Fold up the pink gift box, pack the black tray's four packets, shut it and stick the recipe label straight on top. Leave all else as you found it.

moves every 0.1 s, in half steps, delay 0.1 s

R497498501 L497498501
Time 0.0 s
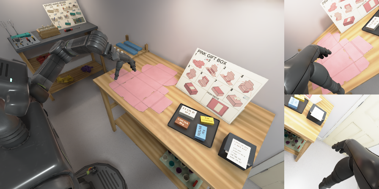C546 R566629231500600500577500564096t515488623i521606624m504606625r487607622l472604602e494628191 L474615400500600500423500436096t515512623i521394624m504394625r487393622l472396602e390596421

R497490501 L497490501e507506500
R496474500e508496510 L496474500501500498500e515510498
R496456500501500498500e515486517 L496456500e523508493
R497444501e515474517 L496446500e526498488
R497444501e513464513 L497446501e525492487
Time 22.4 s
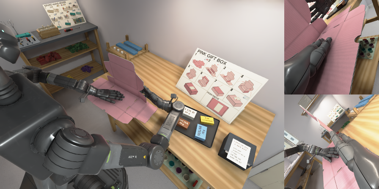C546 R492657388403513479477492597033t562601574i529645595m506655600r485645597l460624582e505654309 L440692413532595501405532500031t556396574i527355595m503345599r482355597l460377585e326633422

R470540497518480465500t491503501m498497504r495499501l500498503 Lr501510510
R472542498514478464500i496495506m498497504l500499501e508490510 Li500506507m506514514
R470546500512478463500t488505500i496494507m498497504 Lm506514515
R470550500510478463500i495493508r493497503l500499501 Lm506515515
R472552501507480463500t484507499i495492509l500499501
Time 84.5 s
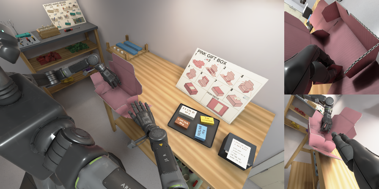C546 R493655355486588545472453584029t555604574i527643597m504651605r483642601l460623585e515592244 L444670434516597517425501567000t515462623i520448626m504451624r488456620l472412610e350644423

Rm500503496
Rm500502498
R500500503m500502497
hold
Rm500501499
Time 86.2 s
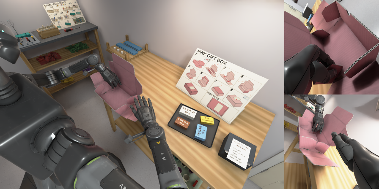C546 R496652358490586549478450584030t555604574i527643597m504653602r483642601l460623585e515592244 L444670434516597517425501567000t515462623i521449626m504451624r488456620l472412610e350644423

R522480526507512495500
R525480526507514495500
R528482523504514496500e506500505
R529484521503514494500e504508504 Lt496472486i497526487m501500500
R531488520498516493500e504512504
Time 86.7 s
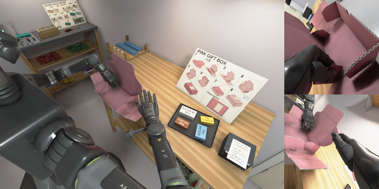C546 R502647363498584554485446583030t555604574i527643597m504653602r483642601l460623585e516593245 L444670434516597517425501567000t515462623i521448626m504451624r488456620l472412610e350644423

R528492517495514493500e503512506
R525496512493512496500e504508504 Li497524488
R520500508490510496500e503510508
R514502505487506496500 Lm500505497
R506506500484502496500
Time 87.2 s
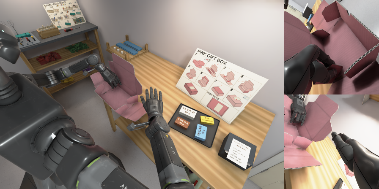C546 R509646365507587549492451587030t555604574i527643597m504653602r483642601l460623585e517596247 L444670434516597517425501567000t515462623i521449626m505451624r488456620l472412610e350644423

R497508497483498501500 Li497525487
R490508496482494502500
R484506494482490502500
R477504493485486502500
R473502491486484503500
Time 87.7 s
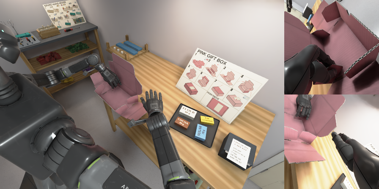C546 R507648363505593536488464593030t555604574i527643597m504653602r483642601l460623585e518598248 L444670434516597517425501567000t515462623i521449626m504452623r488456620l472412610e350644423

R470500491489482506500
R469498493490482508500
R470496494492482506500
R473494494495484506500
R477494495496486504500
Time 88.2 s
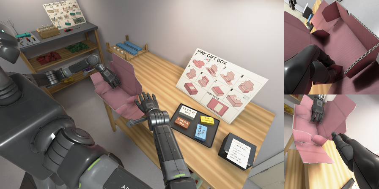C546 R499648361496596528476471593030t555604574i527643597m504653602r483642601l460623585e519599249 L444670434516597517425501567000t515462623i521449626m504452623r488456620l472412610e350644423

R481496497496490504500
R487496499497492503500
hold
R497498503
Lm500503498
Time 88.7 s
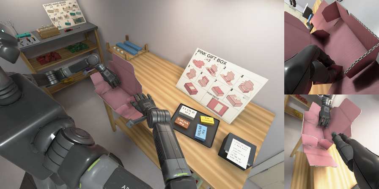C546 R496647359492596526470472591030t555604574i527643597m504653602r483642601l460623585e519600249 L444670434516597517425501567000t515462623i521449626m504452623r488456620l472412610e350644423

Rr500499500
Rr500503496
hold
R490494523489500498500
R483488552476504494500
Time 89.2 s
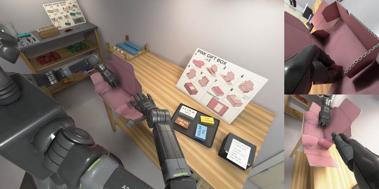C546 R496647360492596526470473591030t555604574i527643597m504653602r483642602l460623585e520602251 L444670434516597517425501567000t515462623i521449626m504452623r488456620l472412610e350644423

R492484571470506491500
R512484573473506491500
R524490557 Lm500502499
R527494541493502496500
R527500530r498504495
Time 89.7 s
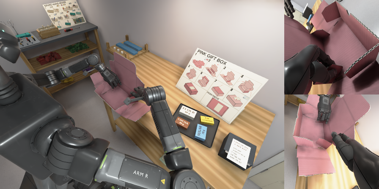C546 R497645374497600507472492596030t555604574i527643597m504653602r484642602l460623585e526620277 L444670435516597516425501567000t515462623i521449626m504452623r488456620l472412610e350644423

R525500529r497504494
R512500505r497504493
R492498473r496504493
R487500440500498500500r496504493
R497506424499494499500r497503494
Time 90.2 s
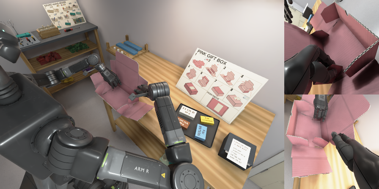C546 R499645374498600506472493596030t555604574i527643597m504653602r483644600l460623585e526619274 L444670435516597516425501567000t515462623i521449626m504452623r488456620l472412610e350644423

R516512412497490500500r499502494
R530516402494486500500r501500499
R538528402496486499500r502499500
R541542410496486499500r501500501
R544556419497488500500
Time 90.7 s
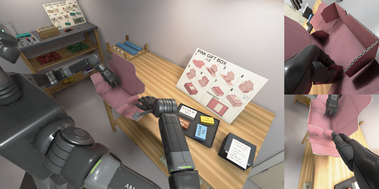C546 R505650351499600504462496593030t555604574i527643597m504653602r482645597l460623585e519598249 L444670434516597517425501567000t515462623i521449626m504452623r488456620l472412610e350644423

R548566427499490501500
R534582447501492501500
R519596474504494501500
R501608496507496504500
R495608506509498505500
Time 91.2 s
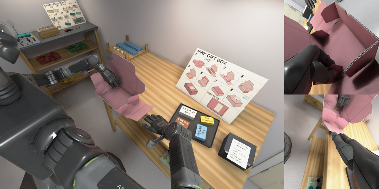C546 R513669337497600506456494590030t555604574i527643597m504653602r482645597l460623585e517593246 L444670434516597517425501567000t515462623i521449626m504452623r488456620l472412610e350644423

R493578507506500503500 Lt495471486i497526486m501501499
R496534504
hold
hold
hold
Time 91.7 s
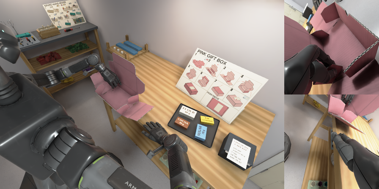C546 R512682338495599509456490589030t555604574i527643597m504653602r482645597l460623585e518599247 L444670434516597517425501567000t515462623i521449626m505451623r488456620l472412610e350644423

hold
hold
R500496503
hold
Lm500501500
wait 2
R479500532501498501500
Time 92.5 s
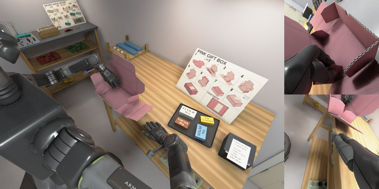C546 R512682338495599509456490589030t555604574i527643597m504653602r482645597l460623585e518599247 L444670434516597517425501567000t515462623i521449626m505451624r488456620l472412610e350644423

R458500564
R444500582501496501500
R451492577503496500500e515560543
R470462557504494501500
R489432536506492503500
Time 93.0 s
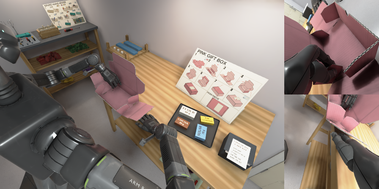C546 R502680354494599511453487587030t555604574i527643597m504653602r482645597l460623585e521612256 L444670434516597517425501567000t515462623i521449626m505451624r488456620l472412610e350644423

R497414524507490504500
R491416527509490505500i499500500
R481424539510490507500
R471438549512490508500
R466458555512486508500m500502498
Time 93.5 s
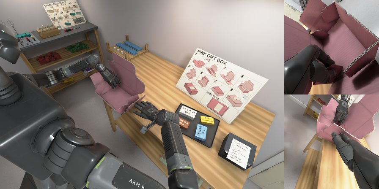C546 R499661362488598518446479582029t555604574i526643597m504652603r482645597l460623585e523612259 L444670434516597517425501567000t515462623i521449626m505451624r488456620l472412610e350644423

R469476555512484508500
R479490538507488507500
Rm500502498
Rm500502497
Rm500502497
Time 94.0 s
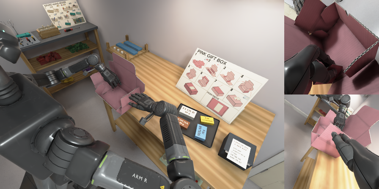C546 R494658370482596522441472576030t555604574i526643597m504654602r482645597l460623585e524618266 L444670434516597517425501567000t515462623i521449626m505451624r488456620l472412610e350644423

hold
Rm500501498
Rm500503496
R499502501 Lt495472486m499500500
hold
Rm501503495
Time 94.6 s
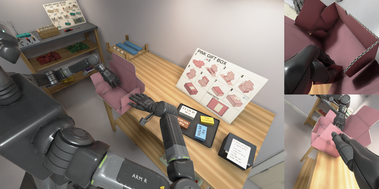C546 R494658369482596522441472576029t555604574i526643597m504653603r482645597l460623585e524618266 L444670434516597517425501567000t515462623i521449626m504451624r488456620l472412610e350644423

R499500501m501503495
Rm501503495
Rm501503494 Lt496472487i497525487m501505497
R489500512499496499500m501504493
R470500532499492499500m501505492
R458506549499488499500m501505491
R459518554499488499500m500505490e504536566 Lm500503498
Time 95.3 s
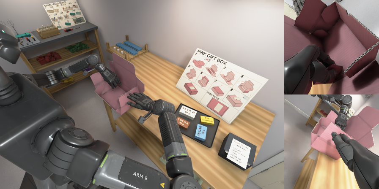C546 R490659374482596521438473574030t555604574i526643597m505655601r482645597l460623585e524622272 L444670434516597517425501567000t515463624i521449626m504452623r488456620l472412610e350644423

R467532545497490497500e501530558
R475542534497494494500m499505490
R488546516494496492500m500502494
R501542501491498492500m500500499
R511538491491500492500m500498503
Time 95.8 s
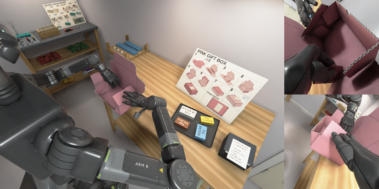C546 R485668381484597517433477571035t555604574i526647593m505660589r482649593l460623585e524628282 L443670435516597517425501567000t515463624i521450626m504452623r488456620l472412610e350644423

R515534484i501498503m500496508
R516530482493500496500i501495506m500495510
Ri501494508m500494511r501493509
Ri500492510m500492512
Rm500491513r501492511
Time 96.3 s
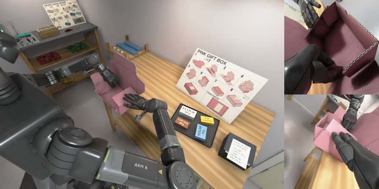C546 R486670379484597518433476571037t555604574i527648590m505662589r482650591l460623585e524628280 L443670435516597517425501567000t515463624i521450626m504452623r488456620l472412610e350644423

Ri500492511m500491513r501491511
Rt500499502i500493509m500488517
Rt500498503r500492509 Lt496471486m500502499
hold
hold
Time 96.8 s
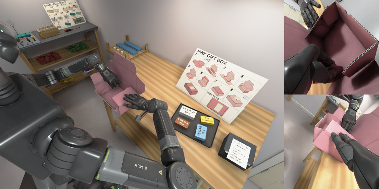C546 R486669379484597519433475570036t555602577i527647593m504660593r482648594l460623585e523628279 L443670435516597517425501567000t515463624i521450626m504452623r488456620l472412610e350644423

Rt500500501
hold
Rt499500501
Rt499499502
hold
Rt499500500
Rt500500499
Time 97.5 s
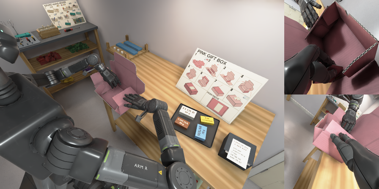C546 R486669379484597519433475570037t554601580i527646593m504660593r482648594l460623585e524628279 L443670435516597517425501567000t515463624i521450626m504452623r488456620l472412610e350644423

hold
Rt501500499
Rt501501499
R505512494491502495500
R500492494494504497500t500500501
R484484494499508501500t499499502 Lt497471486m501501500r500502499
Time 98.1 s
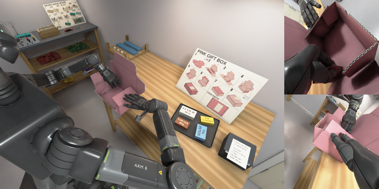C546 R486669379483597519434474571035t555602578i527645595m505659595r482646596l460623585e524628279 L443670435516597517425501567000t515463624i521450626m504452623r488456620l472412610e350644423

R463490490502514504500i501498502m500493508r501498503
R446498485503518506500t499499502i500499500m501495505r500499501
R435502482506520505500t499500500r500499501
R431506480506518505500m503499501
R430510482506518505500t500500499
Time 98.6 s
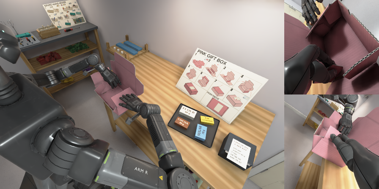C546 R476667376482595527446467578029t553601580i527641599m502649607r482641601l460623585e522627272 L444670434516597517426501567000t515463624i521450626m505451624r488456620l472412610e350644423

R430514482506516505500t501501499
R430514482507516504500
R444512487504512501500
R467508494500506500500t499499501
Rt500499501 Lt499471486m500503498r501504498
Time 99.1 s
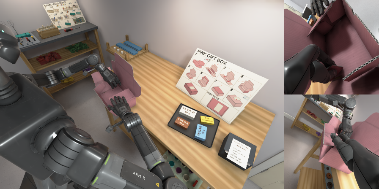C546 R461668373482591536459459582029t554602579i527641599m500650606r482641601l460623585e517635268 L444670434516597517426501567000t514463624i521450625m505451624r488455620l474411609e350644423

R497504500t501500500
Rt501501499 Ll497501500
Rt506497498i500502498m500501500r500504496
Rt505494504
Rt506493504i500502498m500499501 Lt500470486m500502499l496499500
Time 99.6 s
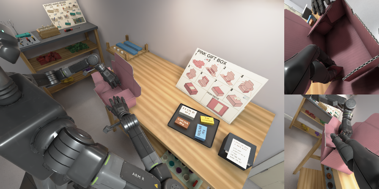C546 R460669373482591536459459582031t557600579i527642598m499652604r482644599l460623585e517635268 L444670434516597517426501568000t514463624i521451625m505452624r488456620l474412610e350644423

Rt508493501m502495506
Rt509495497m504495506
Rt511496496m506495506
Rt514493495m507493507
Rt514491497m508493507 Lr502505497l495500500
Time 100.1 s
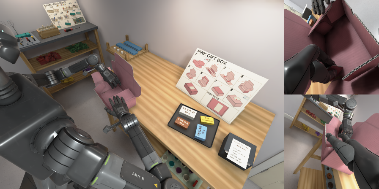C546 R460668373482591536459460582041t570591579i527643597m499651605r482645598l460623585e517635268 L444670434516597517426501568000t514463624i521451625m505451624r488455620l474411609e350644423

Rt512487502m508494506
Rt510482508m508495505
Rt506481512m506495505 Lt501470486r500503498l494499500
Rt502480513m504495505
Rt501481511m502495505
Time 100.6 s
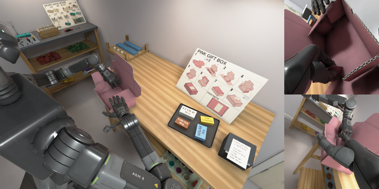C546 R460668373482591536459460582064t586568587i527643597m502650606r482645598l460623585e517635268 L444670434516597517426501568000t514463624i521451625m505451624r488455620l474412610e350644423

Rt501482508m500495505
Rt500487506m498495505 Lr501505498l493500500
Rt498492505m497495505
Rt497496504
Rt497498503
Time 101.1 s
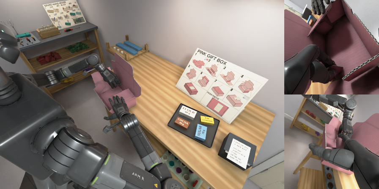C546 R460669373482591536459460582086t585546599i527643597m499651605r482645598l460623585e517635268 L444670434516597517427501568000t514463624i521451625m505451624r488455620l474412610e350644423

Rm501495505 Lt502470486m500501500r502505497l492499499
Rt500499501m503495505
R496500510500500500500m504495505 L499518501
R485492522503500503500t501499500m505495505 L499524501
R473490535504500504500t501497500m505495505 L499526501r500504497l491498499
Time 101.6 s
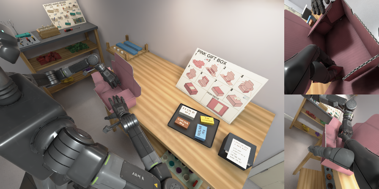C546 R459668374481591538459458581087t584544602i527643597m500648608r482645598l460623585e517637270 L444670434517597517427501568000t515463624i521451625m505451624r489455620l474413610e350644423

R467492545t502496500m504495505 Lt505468484i498519491m500505496r499500499l499499499
R475496539500500500500t502496500m501495505
R488496522t502497500m497495505
R499498507t501497500m494495504
Rm491499500
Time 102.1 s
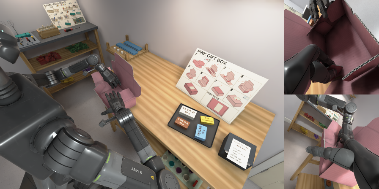C546 R453666381480590539459456580089t587539602i527643597m501642614r482645598l460623585e514644278 L444671434517597517426501568000t515462623i520449626m504451623r488454620l474413610e350644423

Rt500499501m491505494
R504504504501502499500m494508492
R517514508510510492500m501508492
R529522513514514488500t500499501m508507493
R535520518509510490500m512504496
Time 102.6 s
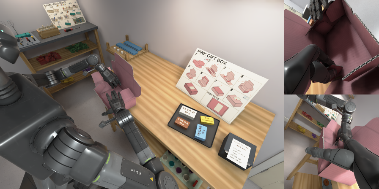C546 R456668382486588545461454580095t587537603i527643597m498652604r482645597l460623585e512646275 L444671434517597517426501568000t515462623i520449626m504451623r488454620l474413610e350644423

R534512523t499499501m512500501
R532506524500502500500t499499501m506495506
R528506523m496494507
R525504520t499500500i499499502m488495505
R523504519t501493500m488494506
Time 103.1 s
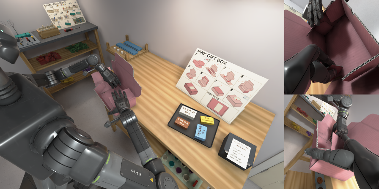C546 R463670387488588547462452579096t587535603i527643597m505651606r482645597l460623585e514644276 L444671434517597517426501568000t515462623i520449626m504451623r488454620l474413610e350644423

R518504513t502487500i500500501m489492507
Rt501486500i500500499m489493505
Rt501488500m492497502
Rt498504501i500502497m498503497
Rt496512502m505509492
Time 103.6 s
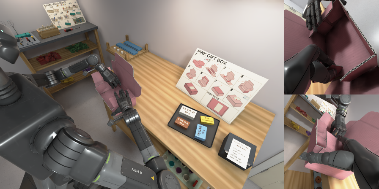C546 R465670388488588547462453579096t588521604i526642600m493645610r482645597l460623585e515643277 L444671434517597517426501568000t515462623i520449626m504451623r488454620l474413610e350644423

Rt495514502m511510489
Rt495511501i501504495m512509489
Rt498509500i501504495m510505494
Ri501504495m500500501
Ri500501499m493495505
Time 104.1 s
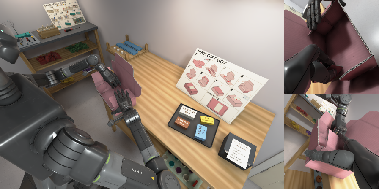C546 R465670388488588546462453580096t585532605i527647593m506654602r482645597l460623585e515643277 L444671434517597517426501567000t515462623i520449626m504451623r488454620l474413610e350644423

Ri500499501m492495505
Rm494495505
R502498507496500499500i500498502m496495505
R505498510488500495500i500498502m497495505
R508500512483498495500m499495505
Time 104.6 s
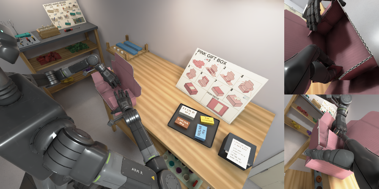C546 R466670388490589544460456580096t585533604i527644596m498649607r482645597l460623585e515643279 L444671434517597517426501567000t515462623i520449626m504451623r488454620l474413610e350644423

R508502512480498495500i500499501m501495505
R508504512480498495500m503495505
R505506510480500495500m504495505
R505506510480500495500
R503506508477500495500
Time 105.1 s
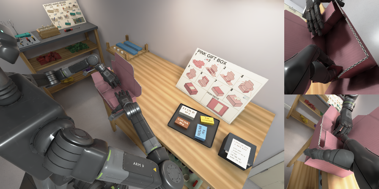C546 R467671389493595530457470585096t587532603i527643597m501645612r482645597l460623585e518641286 L444671434517597517426501567000t515462623i520449626m504451623r488454620l473413610e350644423

R505504507481500497500
hold
hold
hold
R504498501492494500500
